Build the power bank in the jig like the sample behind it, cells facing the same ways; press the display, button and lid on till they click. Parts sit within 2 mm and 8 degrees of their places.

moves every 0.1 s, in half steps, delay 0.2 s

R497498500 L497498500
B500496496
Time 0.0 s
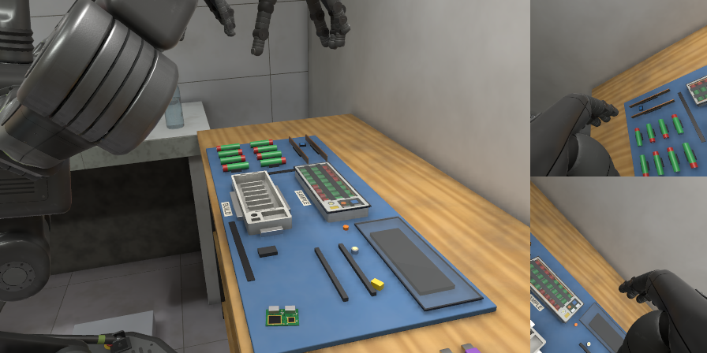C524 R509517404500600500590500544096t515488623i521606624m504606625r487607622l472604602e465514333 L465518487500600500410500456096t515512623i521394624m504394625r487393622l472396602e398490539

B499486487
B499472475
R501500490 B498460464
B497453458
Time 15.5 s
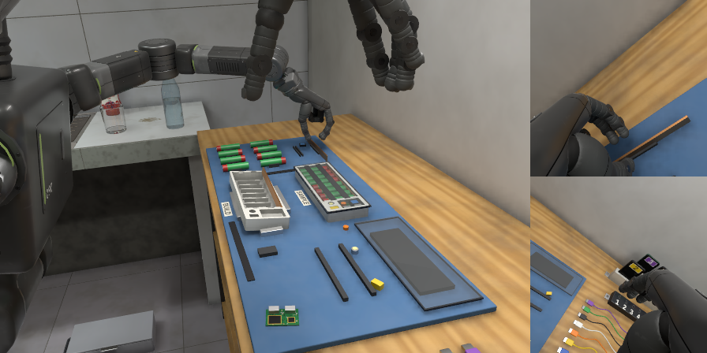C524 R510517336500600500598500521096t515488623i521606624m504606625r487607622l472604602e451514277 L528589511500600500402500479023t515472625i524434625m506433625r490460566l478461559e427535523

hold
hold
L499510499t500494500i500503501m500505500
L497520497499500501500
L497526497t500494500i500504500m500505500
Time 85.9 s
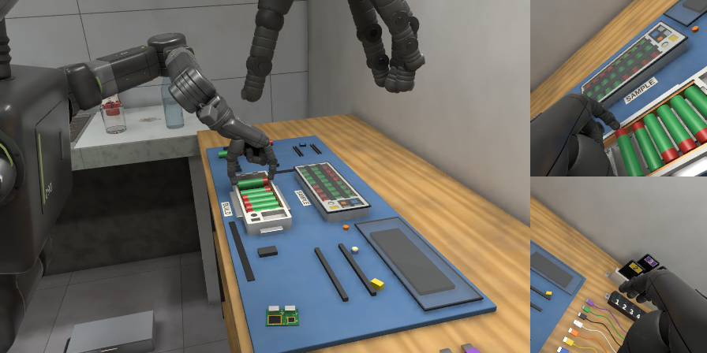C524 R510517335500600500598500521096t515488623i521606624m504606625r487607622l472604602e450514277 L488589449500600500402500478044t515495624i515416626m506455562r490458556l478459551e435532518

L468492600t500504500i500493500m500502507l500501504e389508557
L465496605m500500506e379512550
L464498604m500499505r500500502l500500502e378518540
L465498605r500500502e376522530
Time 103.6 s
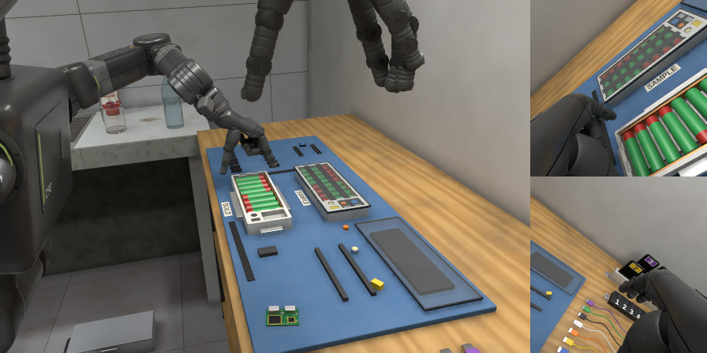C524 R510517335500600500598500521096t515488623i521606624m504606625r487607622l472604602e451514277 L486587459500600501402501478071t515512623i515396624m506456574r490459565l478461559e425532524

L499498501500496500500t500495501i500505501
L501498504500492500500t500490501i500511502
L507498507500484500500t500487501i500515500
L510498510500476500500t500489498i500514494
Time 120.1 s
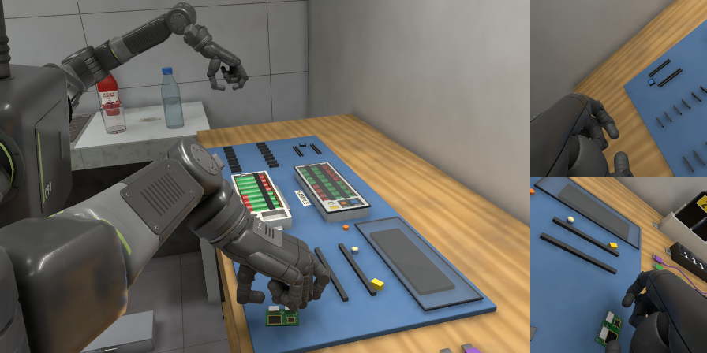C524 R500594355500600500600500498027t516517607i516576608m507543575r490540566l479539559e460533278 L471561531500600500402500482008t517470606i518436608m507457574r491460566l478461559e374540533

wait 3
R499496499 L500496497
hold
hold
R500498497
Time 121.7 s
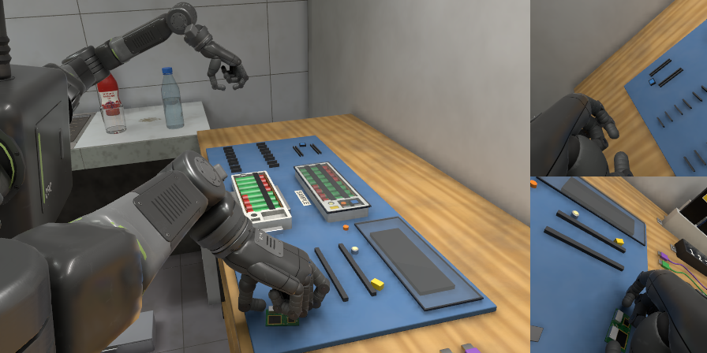C524 R500599356500600500600500497027t516517607i516576608m507543575r490540566l479539559e462534280 L471561531500600500402500482008t517470606i518436608m507457574r491460566l478461559e374540533

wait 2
Rt501505500i501495500
hold
Ri501495500
Rt500502500i500495500
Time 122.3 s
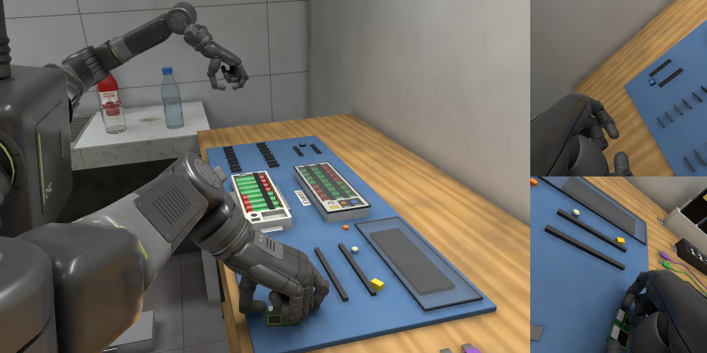C524 R500599356500600500600500497024t516520607i517574608m507543575r490540566l479539559e462534280 L471561531500600500402500482008t517470606i518436608m507457574r491460566l478461559e374540533

Ri500495500
Rt500501500i500498500
Rt500499499i500499499m500500499r500500499
Rt500501499i500497499m500500497r500500497l500500498
Rl500500497
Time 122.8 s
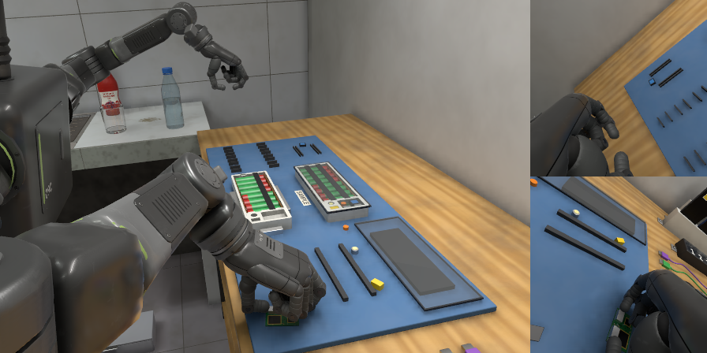C524 R500599356500600500600500497019t517522607i517569608m507543575r490540566l479539559e462534280 L471561531500600500402500482008t517470606i518436608m507457574r491460566l478461559e374540533

Rt500504499i500496499m500500497r500500497
Ri501495499m500500497r500500497l501500497
Rm500500497r500500497
Rm500500497r500500497l500501498 L500498497
Rm500500497r500501497l500501498
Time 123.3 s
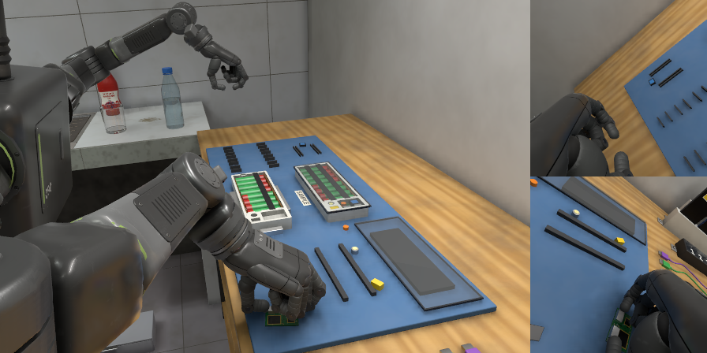C524 R500599356500600500600500497018t517522607i517569608m507543571r490540562l479539556e462534280 L471561531500600500402500482008t517470606i518436608m507457574r491460566l478461559e374540533

hold
Rm500500497l500501498
R501498499
R500494500m500501498r499501499l500501499
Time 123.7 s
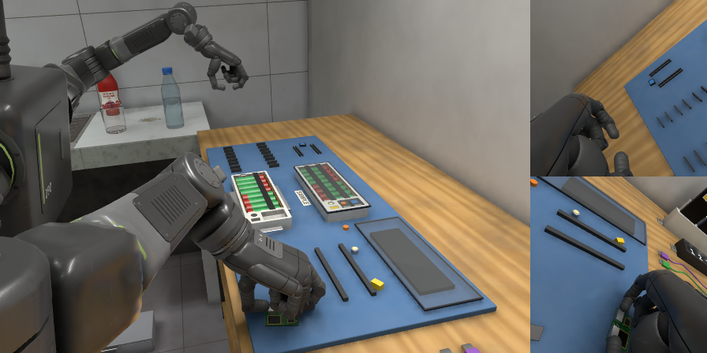C524 R500599356500600500600500497018t517523607i517569608m507543567r490541559l479540553e462534280 L471561531500600500402500482008t517470606i518436608m507457574r491460566l478461559e374540533

R500482503500504500500
R499470504500510500500
R497464511501520499500
R498466520500530497500
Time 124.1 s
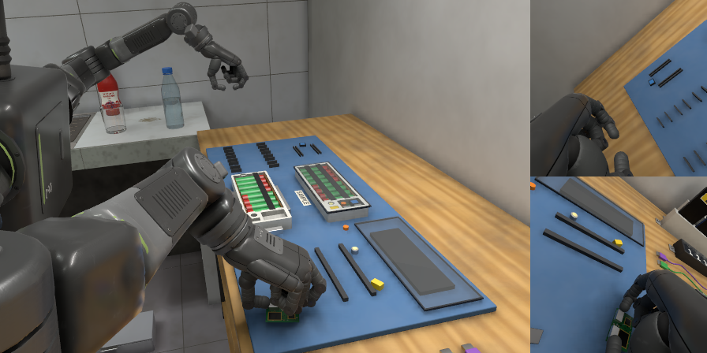C524 R500597356500600499600500495019t517523607i517569608m507544564r490541558l478541552e463533280 L471561531500600500402500482008t517470606i518436608m507457574r491460566l478461559e374540533

R498474526500538497500
R499480527500540497500
R498488526500540497500 L499498499
R496490524500540497500e545480566
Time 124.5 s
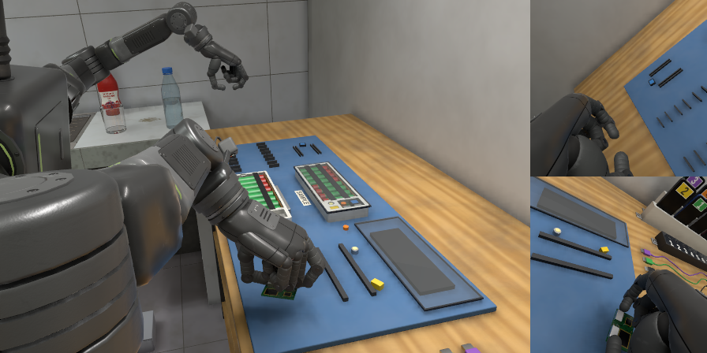C524 R500591361502600500596498473019t517523607i517569608m507544564r490541558l478541552e470529288 L471561531500600500402500482008t517470606i518436608m507457574r491460566l478461559e374540533

R496492524501540496500e539474569
R498494526501540496500e534462572
R498498526500540497500e530458576
R498496526500540497500e521448579
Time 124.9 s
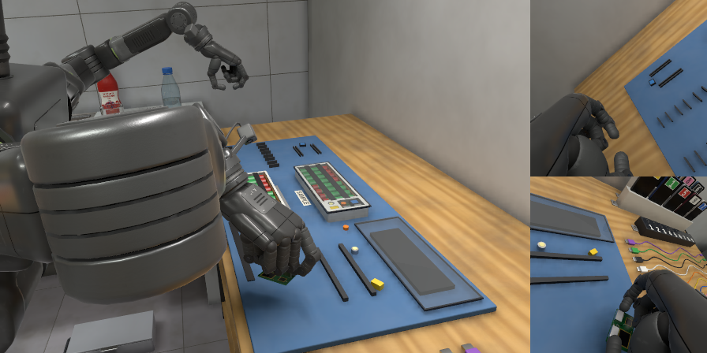C524 R500589366504600499585496448019t517523607i517569608m507544564r490541558l478541552e479525301 L471561531500600500402500482008t517470606i518436608m507457574r491460566l478461559e374539533

R498498526500540497500e513444579
R496498524501540496500e508450578
R498500523500540497500e510474571
R499496524501542499500e507480565
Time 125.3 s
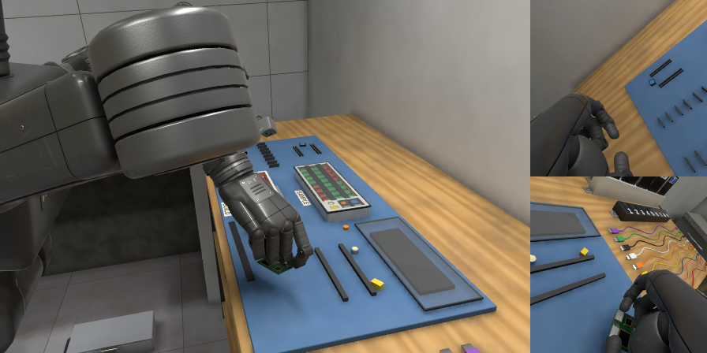C524 R500589372506600498567494426019t517523607i517569608m507544564r490541558l478541552e484515317 L471561531500600500402500482008t517470606i518436608m507457574r491460566l478461559e374539533

R498496526503540497500e502476561
R496498524501540496500e504486557
R496498524500540497500e507500554
R498500526501540499500e504498551
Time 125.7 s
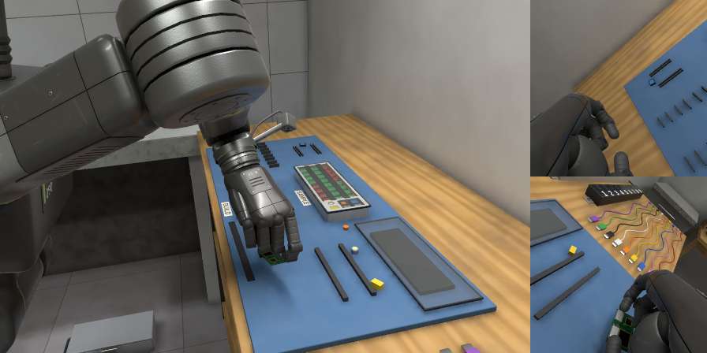C524 R499589377508600497544494410019t517523607i517569608m507544564r490541558l478541552e485510330 L471561531500600500402500482008t517470606i518436608m507457574r491460566l478461559e374540533

R498498526501540496500e497486555
R498498526501540496500e498492548
R498498526501540499500e502506544
R499500524500540500500
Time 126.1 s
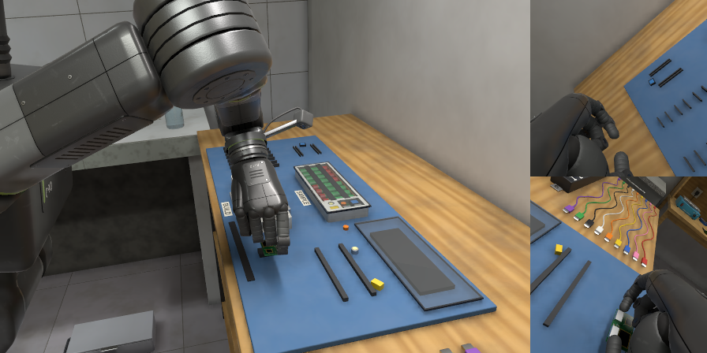C524 R499589382509599495516493402019t517523607i517569608m507544564r490541558l478541552e485508341 L471561531500600500402500482008t517470606i518436608m507457574r491460566l478461559e374540533

R500498523500540500500
R499498524500540500500
R496498524501540499500
R496498524501540499500
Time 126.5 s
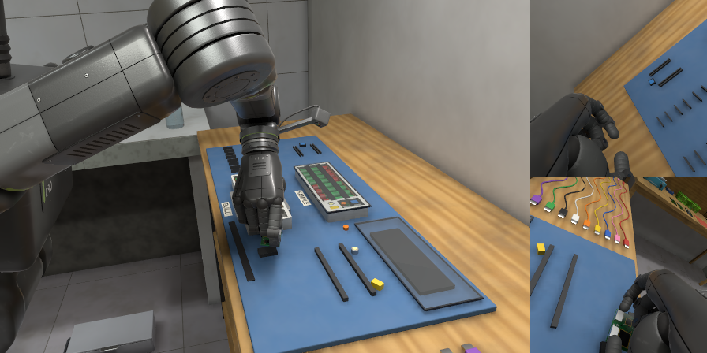C524 R499589388507599492488493401019t517523607i517569608m507544564r490541558l478541552e486510348 L471561531500600500402500482008t517470606i518436608m507457574r491460566l478461559e374540533

R498498526501538501500
R499498524501540501500
R499500524500540500500
R499500524501540499500
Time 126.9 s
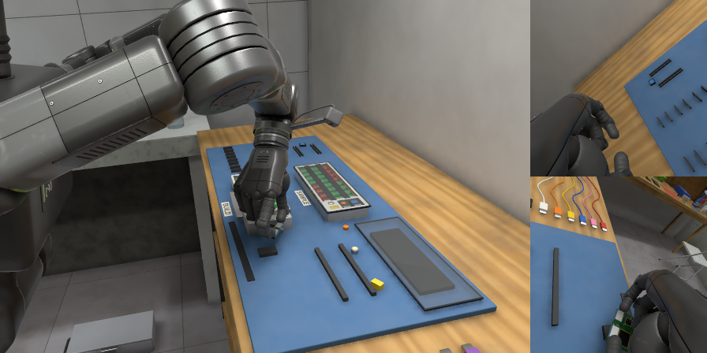C524 R499589393505599491461493408019t517523607i517569608m507544564r490541558l478541552e487513354 L471561531500600500402500482008t517470606i518436608m507457574r491460566l478461559e374540533

R499498524501540499500
R499498524500540500500
R498498523500538500500
R496498524500540500500
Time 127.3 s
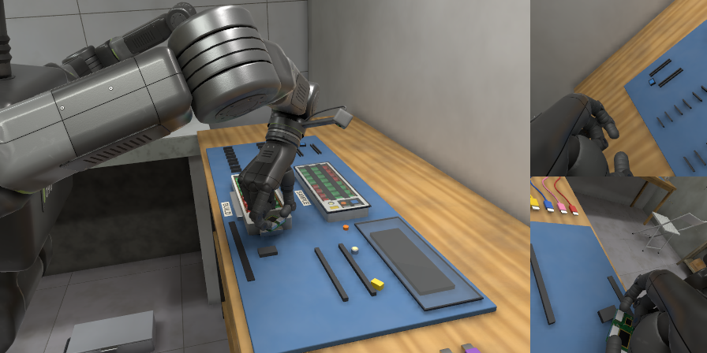C524 R499589399503599490436494423019t517523607i517569608m507544564r490541558l478541552e487517357 L471561531500600500402500482008t517470606i518436608m507457574r491460566l478461559e374540533

R498498526501540499500
R499498524501540499500
R498498523501540501500
R498500523501540501500t500502499i501494497r500501499
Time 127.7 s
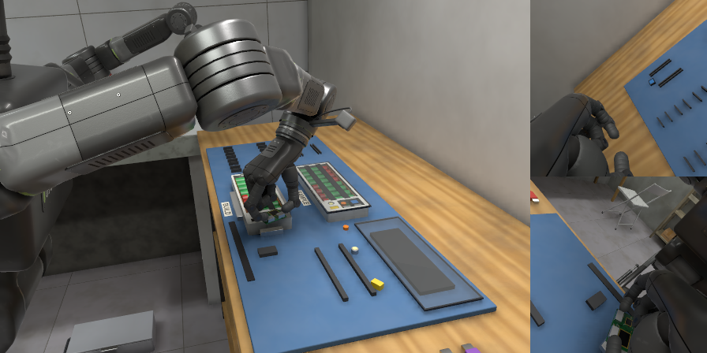C524 R499589404500599489417494444019t517523607i517569608m507544564r490541558l478541552e488520360 L471561531500600500402500482008t517470606i518436608m507457574r491460566l478461559e374540533

R499500524501538499500
R499500521501536499500
R497504514500528500500
R499510507500518500500
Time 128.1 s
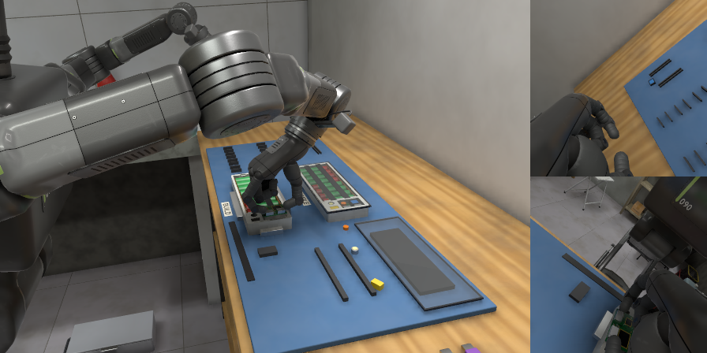C524 R498589409497599490405494469019t517523607i517569608m507544564r490542557l478541552e488523361 L471561531500600500402500482008t517470606i518436608m507457574r491460566l478461559e374540533

R500510503
hold
hold
hold
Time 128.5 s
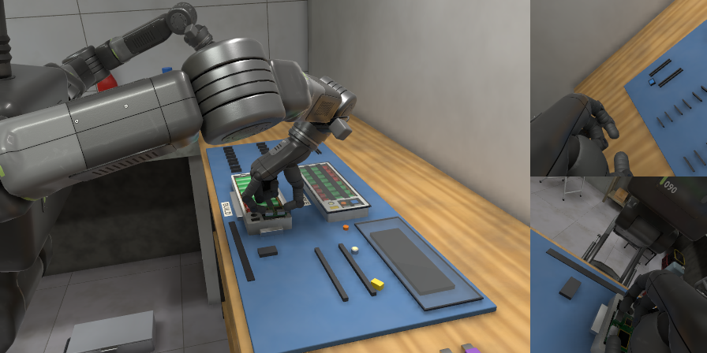C524 R498591411496599490402494480019t517523607i517569608m507544564r490542557l478541552e489525361 L471561531500600500402500482008t517470606i518436608m507457574r491460566l478461559e374540533

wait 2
R497498497491500497500
R496498499486498495500
R497498500481498493500
R497500500481498493500e494508533
